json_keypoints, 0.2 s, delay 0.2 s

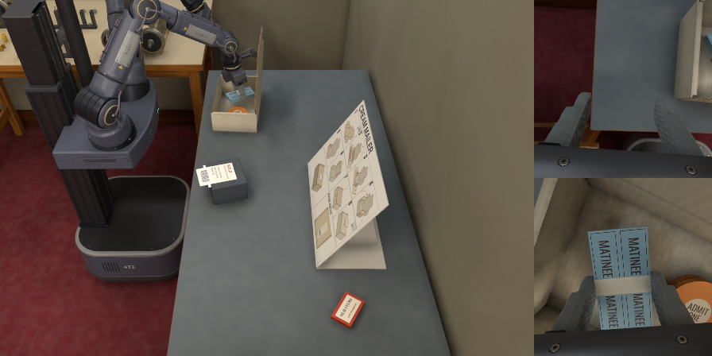R 496 82 836, 15 7 -99, 43 -90 0, 50. L 399 279 965, 47 -3 -88, -5 -100 1, 60. Base. Camera 580 -1431 1873, 1 71 -70, 100 -1 0
{"right": {"points": [477.9, 73.5, 954.5, 481.3, 113.6, 836.1, 511.7, 50.0, 836.4]}, "left": {"points": [342.8, 282.6, 1070.5, 397.5, 239.5, 964.9, 401.1, 319.0, 964.3]}, "base": [0.0, 0.0, 0.000]}

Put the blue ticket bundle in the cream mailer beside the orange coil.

{"right": {"points": [477.8, 73.4, 919.6, 478.4, 119.2, 801.1, 514.4, 43.9, 801.5]}, "left": {"points": [342.8, 282.8, 1070.4, 397.4, 239.6, 964.9, 401.0, 319.2, 964.3]}, "base": [0.1, 0.0, 0.000]}
